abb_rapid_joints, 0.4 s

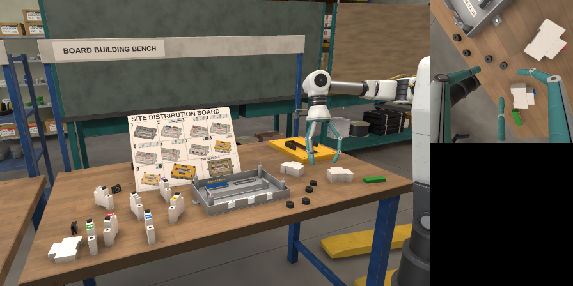R joints 71 47 -72 103 -87 97 -49, 421 -121 96, -23 15 -96, 22 -95 -20, 94, tips 0 -62 200, 43 25 200, -43 25 199. Torso joints 380. Base. Camera -191 760 497, 79 -53 -30, -57 -82 -3
MoveAbsJ [71.3,46.6,-71.9,102.8,-87.1,97.1,-49.1], vmax, fine, tool0;
g_MoveTo 94.2;
Set_thumb [0.0,-61.6,200.2];
Set_index [42.7,25.2,199.6];
Set_middle [-42.5,24.8,199.4];
Set_torso [380.0];
Set_base [0.0,0.0,0.0];

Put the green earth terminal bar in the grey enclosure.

MoveAbsJ [63.8,65.0,-71.0,103.2,-76.4,99.4,-43.9], vmax, fine, tool0;
Set_thumb [0.0,-61.3,200.1];
Set_index [42.5,25.0,199.6];
Set_middle [-42.6,24.8,199.4];
Set_base [0.1,0.0,0.0];
